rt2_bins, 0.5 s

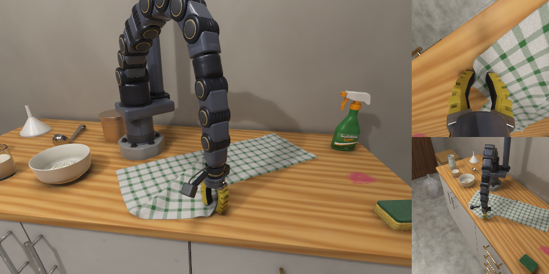R 404 21 919, 0 0 -100, -98 -18 0, 23. Camera 713 -247 1297, -71 55 -43, 61 79 0

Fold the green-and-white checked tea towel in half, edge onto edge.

0 127 130 128 128 128 128 252
